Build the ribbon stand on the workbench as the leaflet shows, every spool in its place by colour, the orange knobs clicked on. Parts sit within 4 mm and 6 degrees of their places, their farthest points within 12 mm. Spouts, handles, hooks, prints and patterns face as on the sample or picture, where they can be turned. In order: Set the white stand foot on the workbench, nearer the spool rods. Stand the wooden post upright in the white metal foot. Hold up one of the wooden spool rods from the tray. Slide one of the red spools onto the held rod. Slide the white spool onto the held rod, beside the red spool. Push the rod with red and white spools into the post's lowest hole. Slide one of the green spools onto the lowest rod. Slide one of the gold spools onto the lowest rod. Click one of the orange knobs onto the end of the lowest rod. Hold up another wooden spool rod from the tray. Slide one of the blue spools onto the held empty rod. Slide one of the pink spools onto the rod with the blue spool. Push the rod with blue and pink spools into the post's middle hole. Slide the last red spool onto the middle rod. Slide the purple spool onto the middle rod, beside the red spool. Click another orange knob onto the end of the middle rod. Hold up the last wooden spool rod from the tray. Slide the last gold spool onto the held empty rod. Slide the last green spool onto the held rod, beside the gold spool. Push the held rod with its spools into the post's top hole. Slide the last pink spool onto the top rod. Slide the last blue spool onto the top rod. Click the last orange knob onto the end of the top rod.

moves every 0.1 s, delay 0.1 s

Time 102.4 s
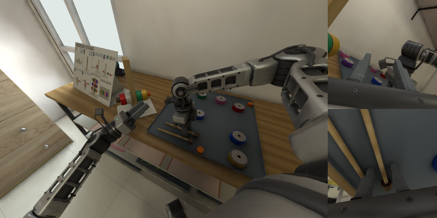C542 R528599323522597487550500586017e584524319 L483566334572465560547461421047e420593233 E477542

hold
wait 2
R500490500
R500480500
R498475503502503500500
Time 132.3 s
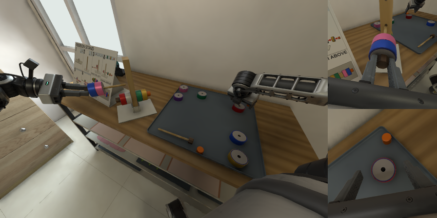C542 R604588362552577538559500419084e619530285 L423560347584534541534524409023e394548254 E477542

R502512501 L505499502
R503516502 L509499503
R503518503 L512499505
R503517502 L516500506
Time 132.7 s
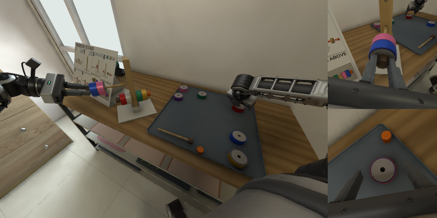C542 R605593362552577538559500419084e618530287 L426559348584534541534524409023e395548255 E477542

R503514501500500500460 L520500508
R502507501500500500460 L524500509
R500502501500500500460 L526500510
R499500500500500500460 L527500510
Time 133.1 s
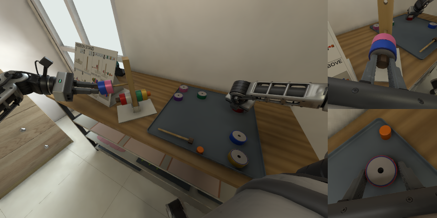C542 R606598363552577538559500419056e617531288 L435559351584535541534524409023e398549258 E477542

R500500500500500500490 L526500509
R500500500500500500490 L522500508
R500500500500500500490 L517500506
L509499504
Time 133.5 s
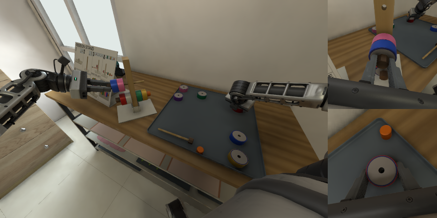C542 R606598363552577538559500419056e617531288 L445559355584535541534524409023e401550261 E477542

L503499501
hold
hold
hold
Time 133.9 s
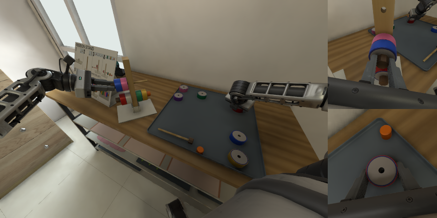C542 R606598363552577538559500419056e617531288 L447559355584535541534524409023e401550261 E477542

hold
R500491500
R499481500500500501500
R492476500499500503500
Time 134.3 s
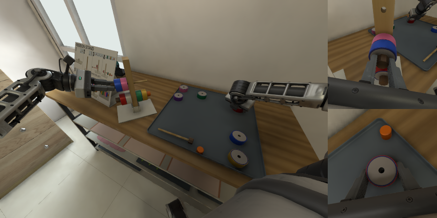C542 R606597363552577538559500419056e617531287 L447559355584535541534524409023e401550261 E477542

R483476501498500506500
R471481503496500510500
R461487504494500514500
R455491504493500516500
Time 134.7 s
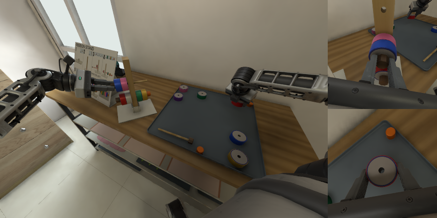C542 R599587363545582535559503419056e617530288 L447559355584534541534524409023e401550261 E477542

R453491504493500517500
R452491503493500518500
R452491503493501518500
R452490504494501517500
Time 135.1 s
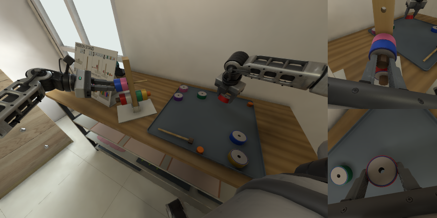C542 R576583365520595525557509418056e611527297 L447559355584535541534524409023e401550261 E477542

R452490504494500517500e485493517
R452490503494500518500e486492515
R452489503493500518500
R452489503493500517500
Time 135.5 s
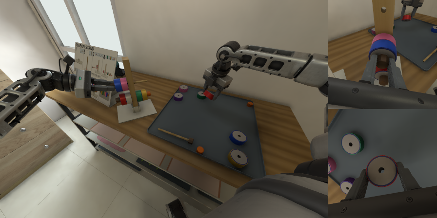C542 R555578367495599515553516417056e604524304 L447559355584535541534524409023e401550261 E477542

R452489504494500517500
R453489504494500518500
R453488503493500518500
R452488503493500517500
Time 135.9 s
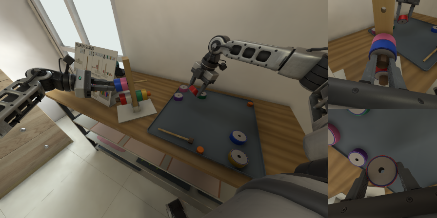C542 R537574368473596507549520415056e599524309 L447559355584535541534524409023e401550261 E477542

R452487504494500517500
R453487504494500517500
R453487504494500518500
R453487504494500518500
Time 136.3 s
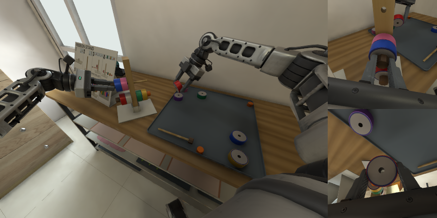C542 R514568370447585497543523413056e588527317 L447559355584535541534524409023e401550261 E477542

R454487503493501517500
R455487503494501516500
R458488502495500514500
R467491500496500510500
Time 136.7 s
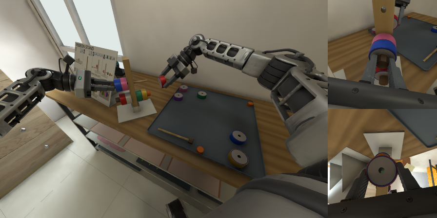C542 R494562371428569490536525410056e578530321 L447559355584535541534524409023e401550261 E477542

R477495498498500506500
R488497498499500503500
hold
hold
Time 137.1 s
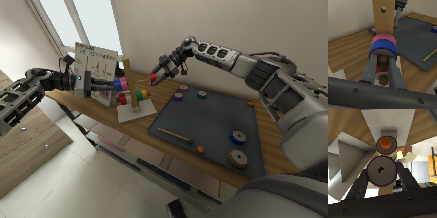C542 R486560371423562488534525409056e575531323 L447559355584534541534524409023e401550261 E477542

R501501500
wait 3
R501500500
hold
hold
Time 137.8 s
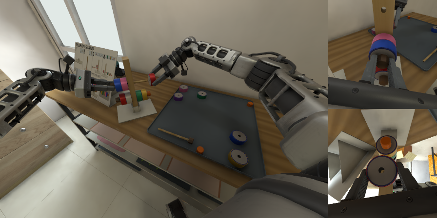C542 R486560371423562488534525409056e575531323 L447559355584534541534524409023e401550261 E477542

hold
R498500499
R495500498
R492500497
R489500496
R485500494e494497502
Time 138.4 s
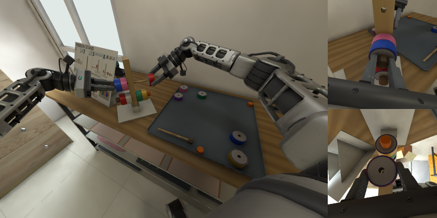C542 R484560370423562487534524409056e574531323 L447559355584534541534524409023e401550261 E477542

R480500493e492496502
R476499491
R474500490
R477500491
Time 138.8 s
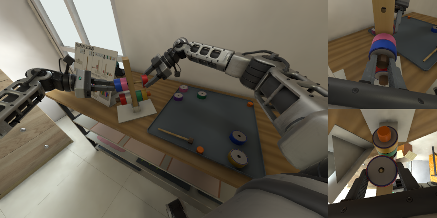C542 R475560367423562487534524409056e569530324 L447559355584535541534524409023e401550261 E477542

R482500493
R490500497
R497500499
hold
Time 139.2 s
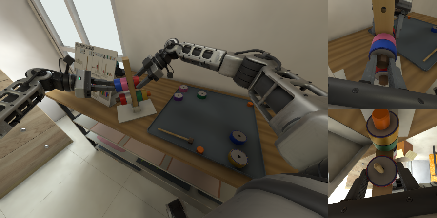C542 R469561364423562488534525409056e566530325 L447559355584535541534524409023e401550261 E477542

hold
R500500500500500500516
hold
hold
hold
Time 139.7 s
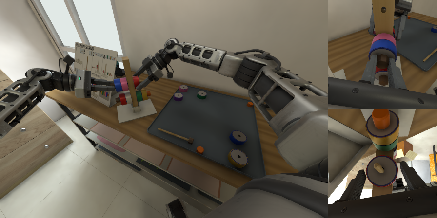C542 R469560364423562488534525409072e566530325 L447559355584535541534524409023e401550261 E477542

R501498500
R508490500
R517482501
R525482504500502497500
R529490507499504493512
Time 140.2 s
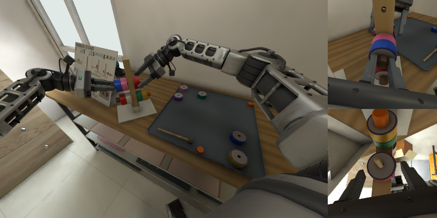C542 R473556365423562488534524409072e571527324 L447559355584535541534524409023e401550261 E477542

R530505511497506489500
R530518514496508486500
R529524515496510484500
R528525515497511484500
